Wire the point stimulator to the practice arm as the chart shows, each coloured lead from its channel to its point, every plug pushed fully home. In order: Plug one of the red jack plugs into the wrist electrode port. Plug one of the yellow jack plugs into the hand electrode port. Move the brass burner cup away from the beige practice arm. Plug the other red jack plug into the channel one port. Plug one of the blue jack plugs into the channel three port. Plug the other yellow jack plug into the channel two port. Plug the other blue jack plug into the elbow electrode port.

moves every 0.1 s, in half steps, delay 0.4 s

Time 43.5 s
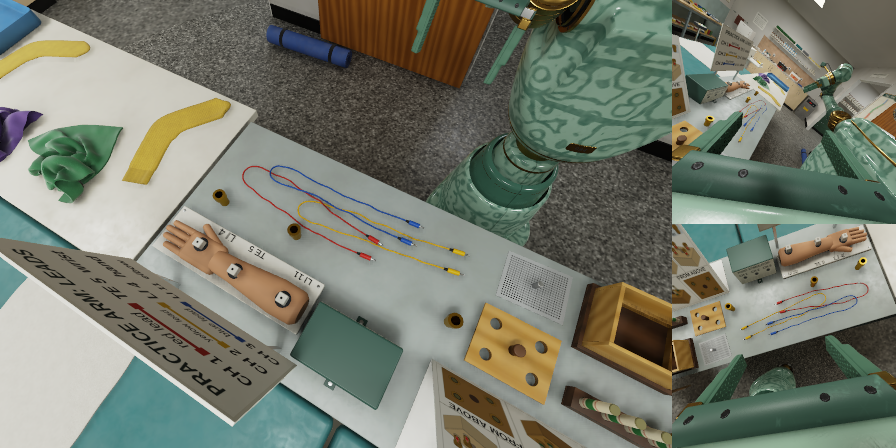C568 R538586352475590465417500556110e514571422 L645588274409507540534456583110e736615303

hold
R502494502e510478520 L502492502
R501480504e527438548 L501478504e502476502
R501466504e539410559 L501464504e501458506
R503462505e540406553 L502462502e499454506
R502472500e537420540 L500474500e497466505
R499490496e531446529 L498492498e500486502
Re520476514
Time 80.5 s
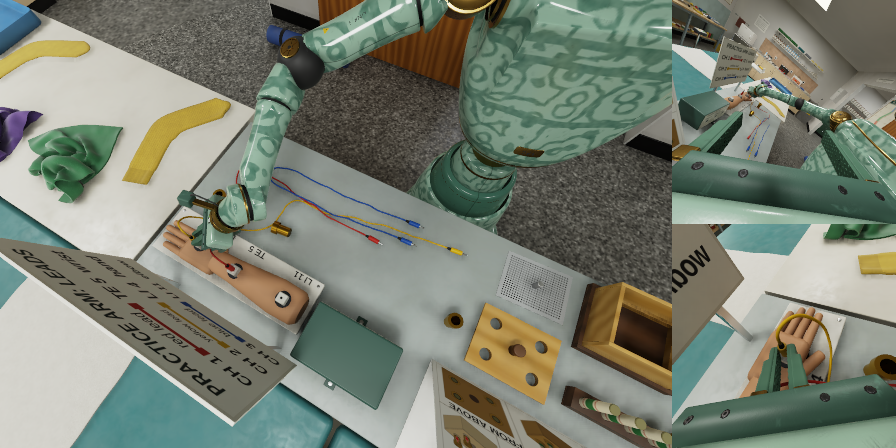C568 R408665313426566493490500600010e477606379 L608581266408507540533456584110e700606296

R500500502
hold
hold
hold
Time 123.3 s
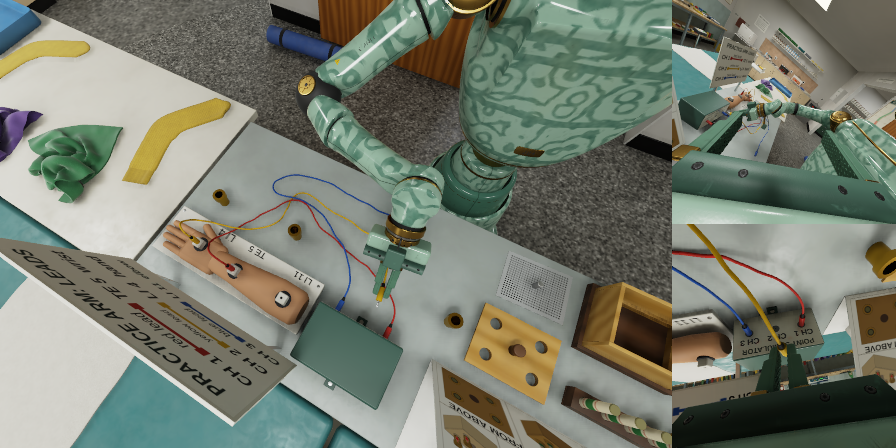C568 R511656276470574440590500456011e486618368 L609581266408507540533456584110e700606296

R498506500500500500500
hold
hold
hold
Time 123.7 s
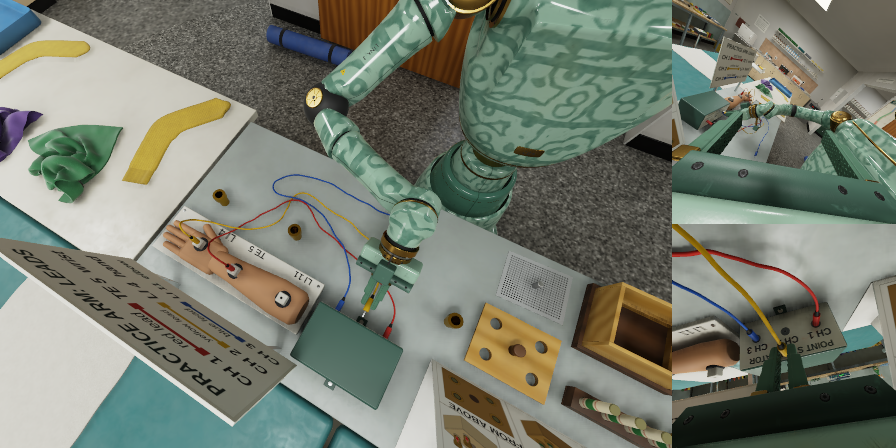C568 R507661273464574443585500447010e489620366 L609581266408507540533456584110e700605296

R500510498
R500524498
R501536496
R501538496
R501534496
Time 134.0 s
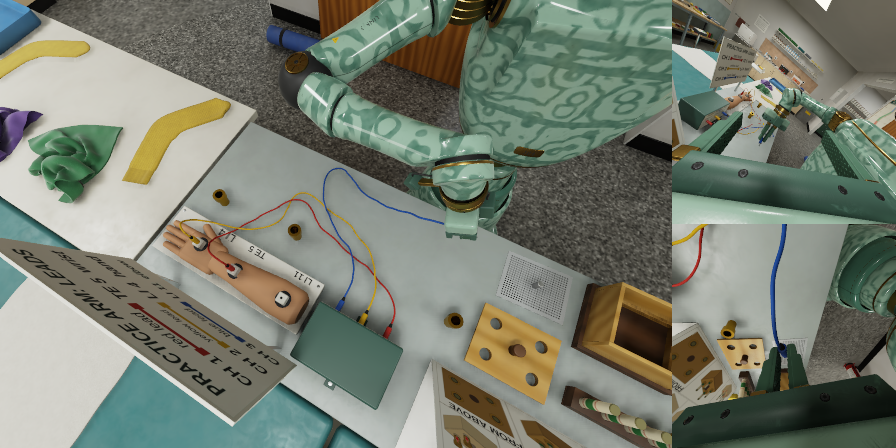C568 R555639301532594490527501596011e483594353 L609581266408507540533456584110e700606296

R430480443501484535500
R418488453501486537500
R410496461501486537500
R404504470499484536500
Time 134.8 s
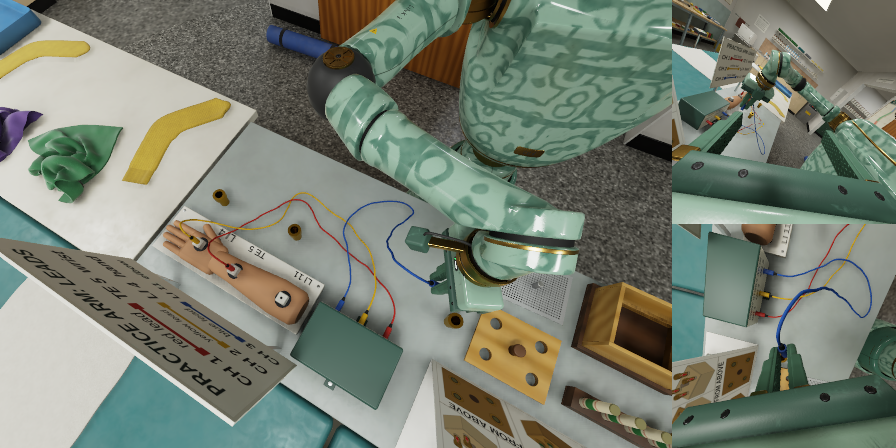C568 R530625275483598499504502600011e497577333 L609581266408507540533456584110e700606296

R389536514495484536500
R395540524495484534500
R403542527494486531500
R419546528494488527500
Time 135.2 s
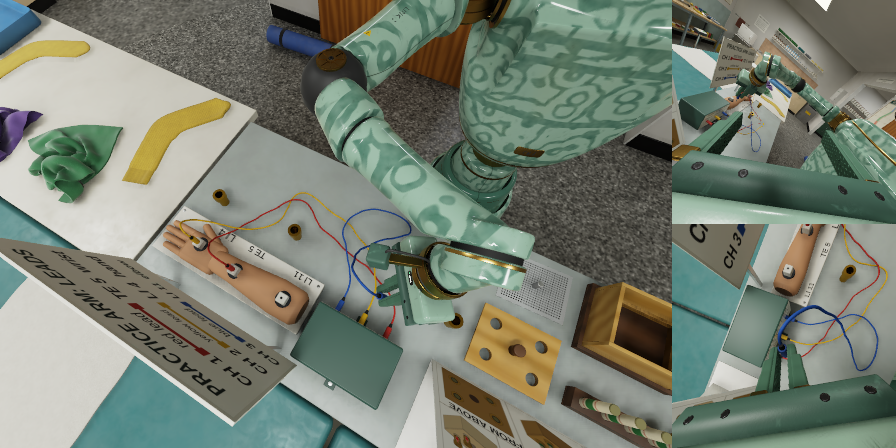C568 R508628271459591495491502600011e494580336 L609581266408507540533456584110e700606296

R438548526496490522500
R457548520497492514500
R471546514498494510500
R482540511499496506500
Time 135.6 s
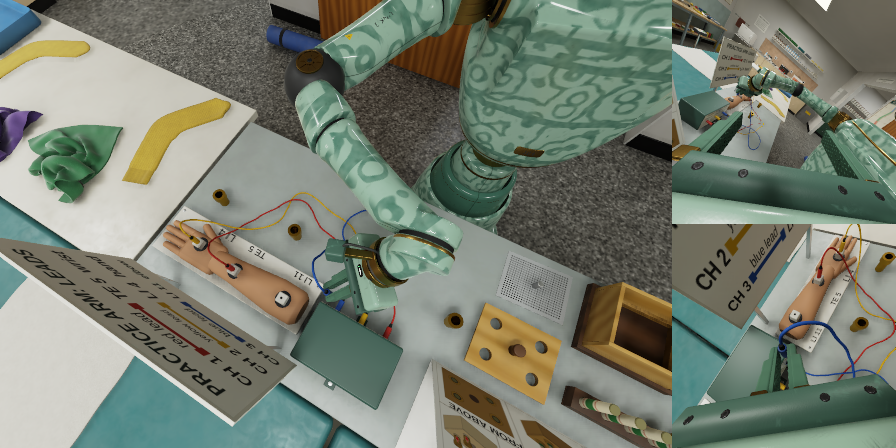C568 R486636276439578487480501598011e486587346 L609581266408507540533456584110e700606296

R490534508497498504500
R497520504
R500506502
hold
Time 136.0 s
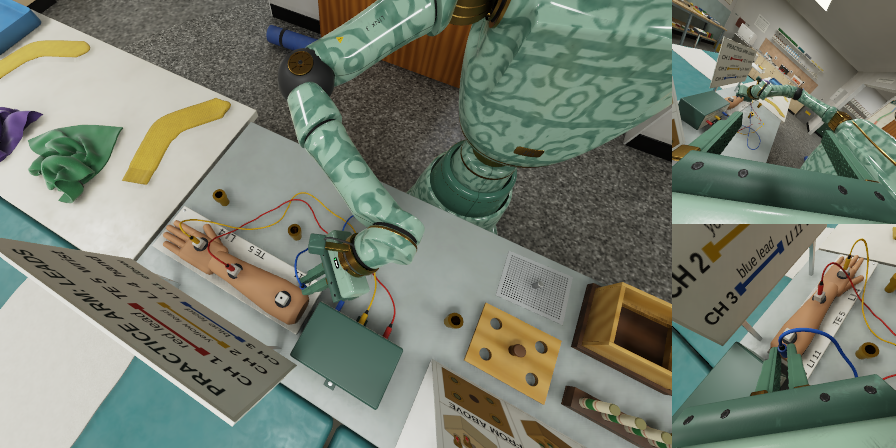C568 R475646280431570481474500597011e483592353 L609581266408507540533456584110e700606296

hold
hold
R486502497
R473504492
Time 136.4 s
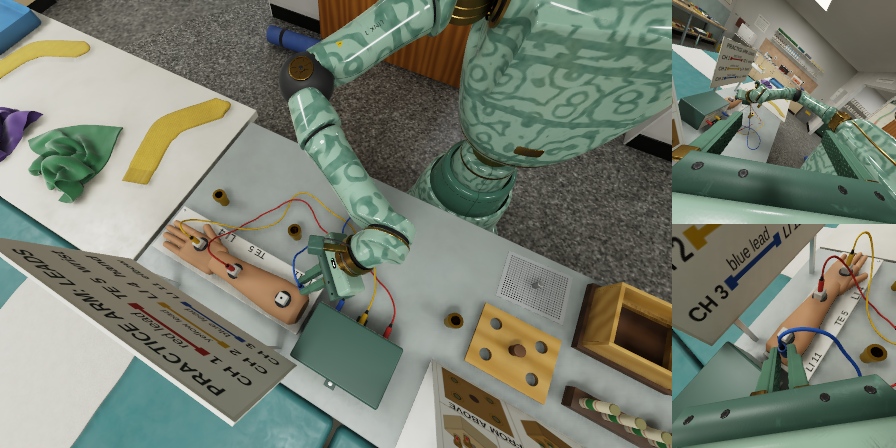C568 R474651281430568480473501596011e482595354 L609581266408507540533456584110e700606296

R463504491
R461504490500500502500
R465506491
R471506492
R481504494
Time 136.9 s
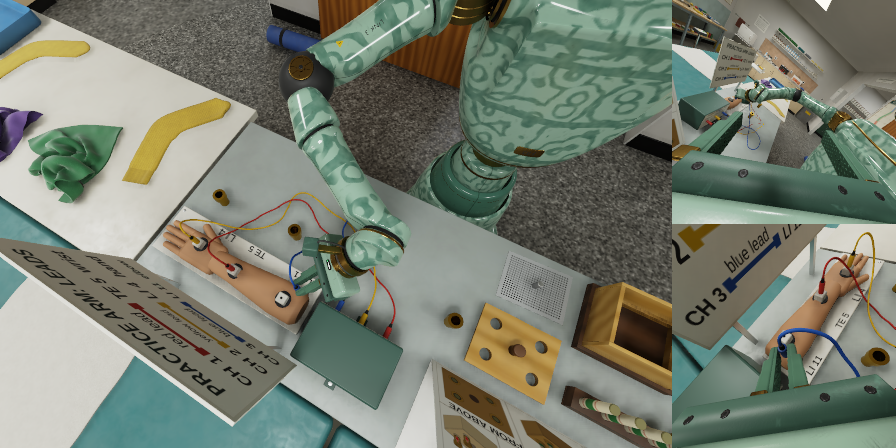C568 R471652280430568480473500596011e482595355 L609581266408507540533456584110e700606296

R488504498
R496508499
R500512500
R502512500
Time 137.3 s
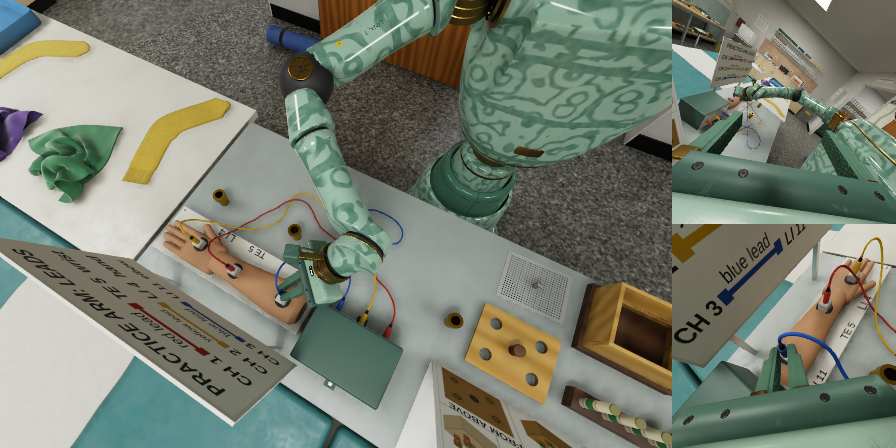C568 R463653278429568481474500596011e482595355 L609581266408507540533456584110e700606296

R500512502
R500512502
hold
hold
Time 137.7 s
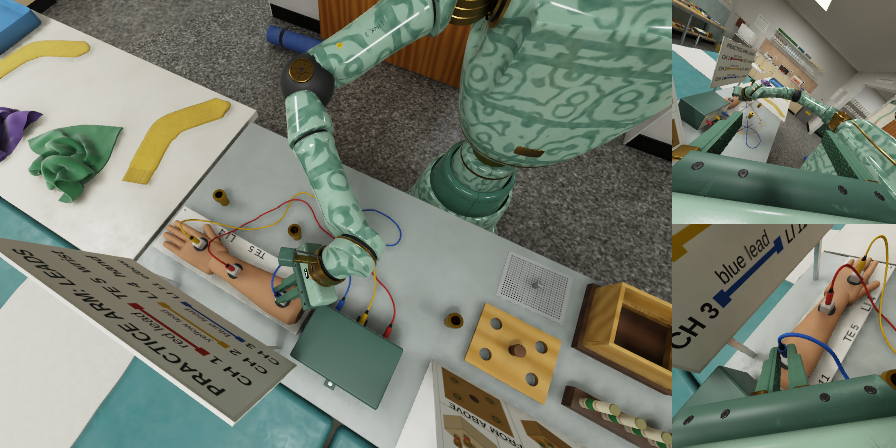C568 R461655278429568480474500596011e483596354 L609581266408507540533456584110e700606296

hold
R500510500
R500518500
R500524500
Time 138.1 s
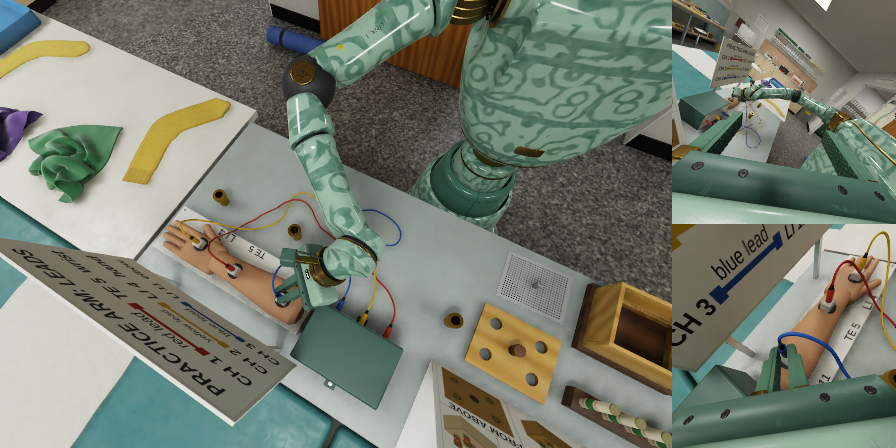C568 R462656278429567480473500596011e483596354 L609581266408507540533456584110e700606296

R500528500
hold
hold
hold
R500506502
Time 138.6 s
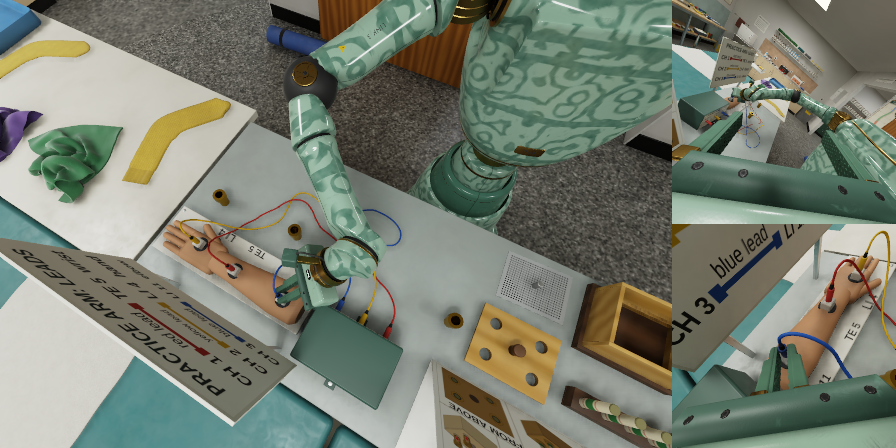C568 R462657278428566480474500596011e483597354 L609581266408507540533456584110e700606296

R500496502
R500494502
hold
hold
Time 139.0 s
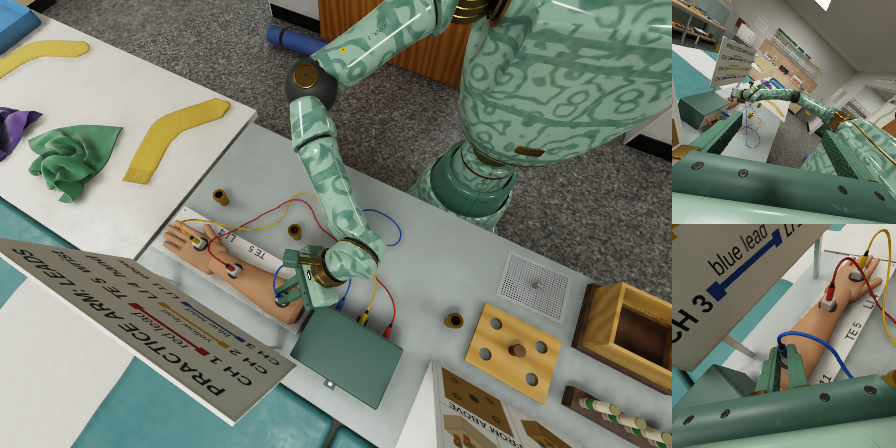C568 R462658278427566480474500596011e484597354 L609581266408507540533456584110e700606296

hold
R502494500500500502521
hold
R502496502
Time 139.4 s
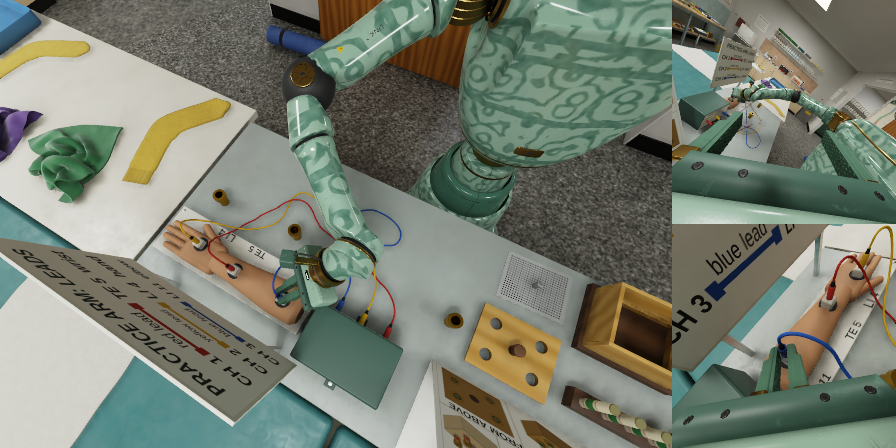C568 R461658278429568480473500596011e483597354 L609581266408507540533456584110e700606296

hold
hold
hold
hold
R509488504
